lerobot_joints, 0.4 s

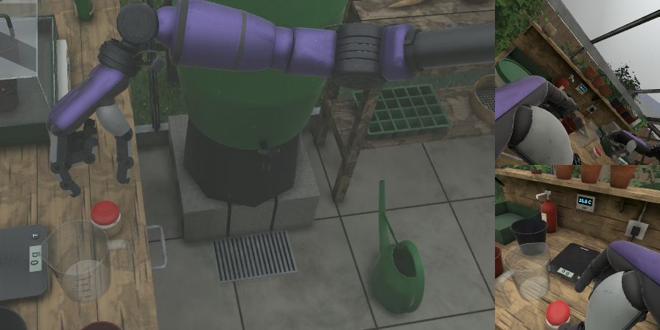R joints 48 30 -10 53 66 -73 -14, 949 -513 996, -9 49 -87, 98 18 0, 47, tips 26 31 217, 27 133 219, 11 76 130, -17 70 116, -38 69 104. L joints 7 40 -34 119 48 -9 75, 649 77 1118, 13 -99 -6, -99 -13 -3, 168, tips 26 18 216, 37 -182 218, 7 -183 219, -22 -184 213, -49 -181 180. Torso joints 630. Camera 866 297 2096, -17 -58 -80, -98 19 7
{"right_j1.pos": 48.0, "right_j2.pos": 30.5, "right_j3.pos": -9.8, "right_j4.pos": 52.8, "right_j5.pos": 66.1, "right_j6.pos": -72.9, "right_j7.pos": -13.5, "right_grip.pos": 28, "right_thumb_x.pos": 26.3, "right_thumb_y.pos": 31.2, "right_thumb_z.pos": 217.4, "right_index_x.pos": 26.7, "right_index_y.pos": 132.9, "right_index_z.pos": 219.0, "right_middle_x.pos": 10.8, "right_middle_y.pos": 75.9, "right_middle_z.pos": 130.4, "right_ring_x.pos": -17.1, "right_ring_y.pos": 70.3, "right_ring_z.pos": 115.7, "right_little_x.pos": -37.5, "right_little_y.pos": 68.6, "right_little_z.pos": 104.3, "left_j1.pos": 7.3, "left_j2.pos": 39.9, "left_j3.pos": -34.3, "left_j4.pos": 118.6, "left_j5.pos": 47.9, "left_j6.pos": -9.1, "left_j7.pos": 75.3, "left_grip.pos": 100, "left_thumb_x.pos": 26.3, "left_thumb_y.pos": 18.5, "left_thumb_z.pos": 216.2, "left_index_x.pos": 36.9, "left_index_y.pos": -182.4, "left_index_z.pos": 218.3, "left_middle_x.pos": 7.0, "left_middle_y.pos": -182.9, "left_middle_z.pos": 219.3, "left_ring_x.pos": -21.9, "left_ring_y.pos": -184.0, "left_ring_z.pos": 212.7, "left_little_x.pos": -49.1, "left_little_y.pos": -180.8, "left_little_z.pos": 180.0, "t1.pos": 629.9}

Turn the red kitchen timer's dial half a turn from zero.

{"right_j1.pos": 44.9, "right_j2.pos": 29.0, "right_j3.pos": -9.7, "right_j4.pos": 54.3, "right_j5.pos": 65.5, "right_j6.pos": -70.4, "right_j7.pos": -13.5, "right_grip.pos": 26, "right_thumb_x.pos": 26.3, "right_thumb_y.pos": 35.2, "right_thumb_z.pos": 217.4, "right_index_x.pos": 26.7, "right_index_y.pos": 132.8, "right_index_z.pos": 219.0, "right_middle_x.pos": 10.8, "right_middle_y.pos": 75.9, "right_middle_z.pos": 130.5, "right_ring_x.pos": -18.0, "right_ring_y.pos": 70.1, "right_ring_z.pos": 115.9, "right_little_x.pos": -37.2, "right_little_y.pos": 68.7, "right_little_z.pos": 104.3, "left_j1.pos": 7.4, "left_j2.pos": 39.9, "left_j3.pos": -34.4, "left_j4.pos": 118.6, "left_j5.pos": 47.9, "left_j6.pos": -9.1, "left_j7.pos": 75.3, "left_grip.pos": 100, "left_thumb_x.pos": 26.3, "left_thumb_y.pos": 18.5, "left_thumb_z.pos": 216.2, "left_index_x.pos": 36.9, "left_index_y.pos": -182.3, "left_index_z.pos": 218.3, "left_middle_x.pos": 7.0, "left_middle_y.pos": -182.9, "left_middle_z.pos": 219.3, "left_ring_x.pos": -21.9, "left_ring_y.pos": -184.0, "left_ring_z.pos": 212.7, "left_little_x.pos": -49.1, "left_little_y.pos": -180.7, "left_little_z.pos": 180.0, "t1.pos": 629.8}
